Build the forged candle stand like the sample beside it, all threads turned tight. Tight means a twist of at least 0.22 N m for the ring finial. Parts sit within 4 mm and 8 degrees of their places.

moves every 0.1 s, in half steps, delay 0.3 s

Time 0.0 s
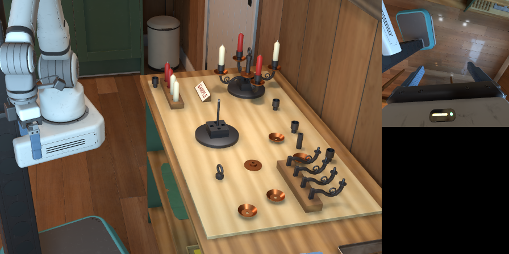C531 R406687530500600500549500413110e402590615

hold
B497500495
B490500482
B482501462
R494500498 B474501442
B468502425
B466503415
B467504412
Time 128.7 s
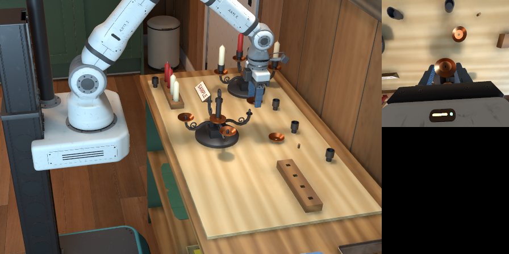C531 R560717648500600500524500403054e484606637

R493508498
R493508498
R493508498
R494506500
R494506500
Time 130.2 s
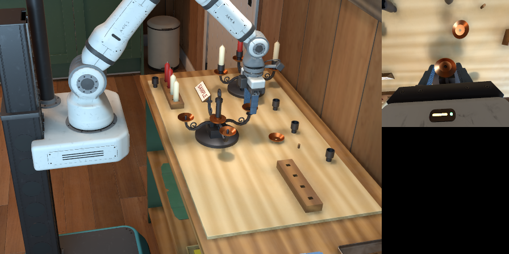C531 R556723648500600500524500403054e485606637

R500510500
R500506500
hold
hold
R500500500500502500510
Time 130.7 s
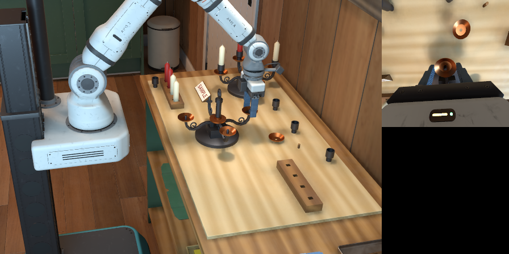C531 R556726648500600500524500403054e486607637

hold
hold
hold
R498498501
R500484500
R504470499500498500506
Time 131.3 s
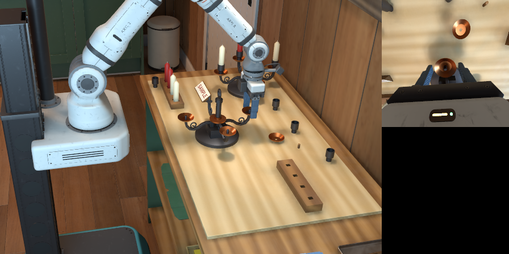C531 R557726648500600500523500403064e487608638

R521464492
R539470484
R562490476
R577512471
R579542470
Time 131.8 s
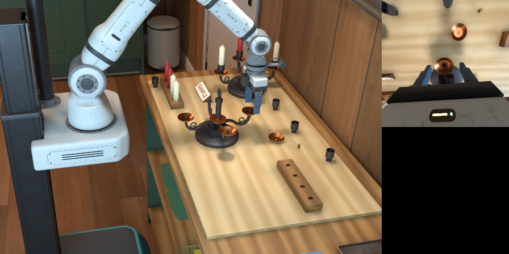C531 R561720646500600500524500403070e486607636

R567566474
R544574481
R524572491
R510556497
R504540499
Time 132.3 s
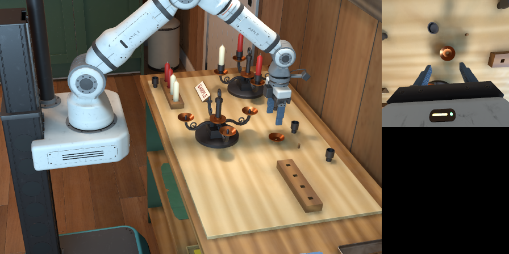C531 R578729640499600500524500403070e499618634

R499522498
R499510498
hold
R500500500
hold
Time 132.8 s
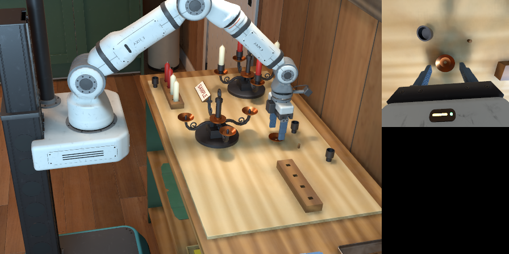C531 R580741639500600500524500403070e506627634

R498500501
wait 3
R500508500
R501518502
R501524502
R500522500500502500477
R500514500
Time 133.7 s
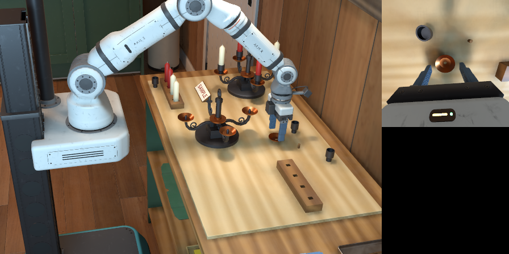C531 R580742639500600500524500403070e506627634

R500506500
hold
hold
hold
R500500500500500500494
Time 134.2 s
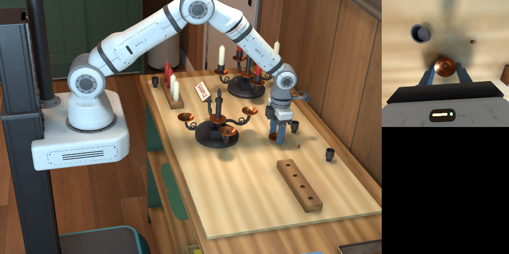C531 R580746639500600500523500403053e508630634

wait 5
R500480500
R500456500
R497428503
R491408505
R472396517
R450396529
R427412542
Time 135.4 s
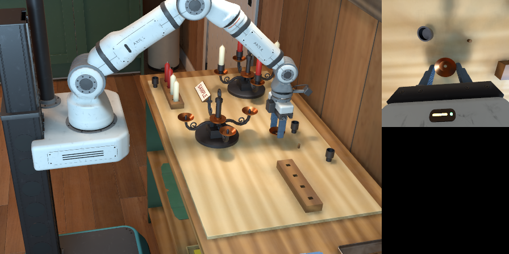C531 R580735639500600500523500403053e502622634

R411434551
R400456557
R393470561
R391486561
R391498561
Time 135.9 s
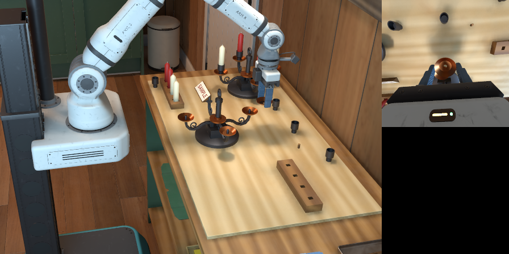C531 R565714648501600500523500403053e486607637

R400508557
R415514550
R440520537
R463522522
R482516510
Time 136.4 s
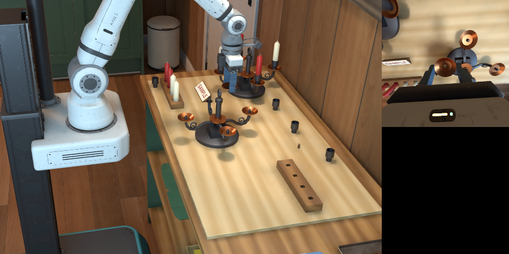C531 R537711664501600500523500403053e466596642

hold
R500502500
hold
hold
R500500500
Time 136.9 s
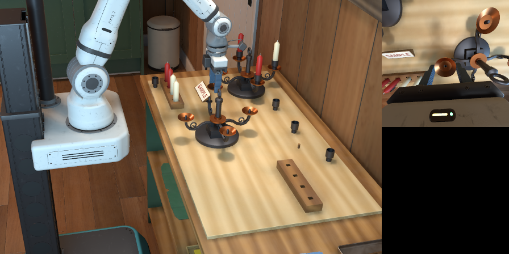C531 R527715669500600500523500403053e463595644

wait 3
R498502501
R496504499
R495506497
R493508498
R493508498
R494508500
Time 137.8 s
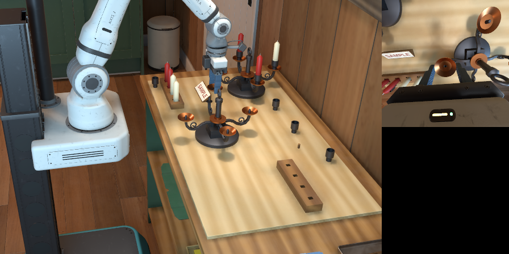C531 R527716669500600500523500403053e463595644

R494508500
R494508500500498500500
R493506498
R493506498
R493508498
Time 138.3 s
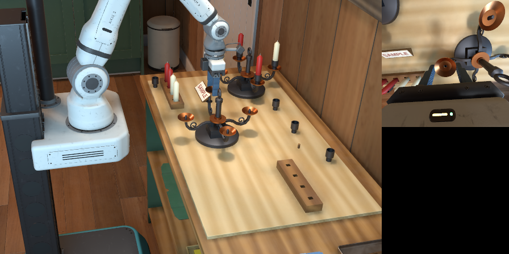C531 R525718669500600500523500403053e464595644

R494508500
R494508500
R493506498
R496506499
R498506499
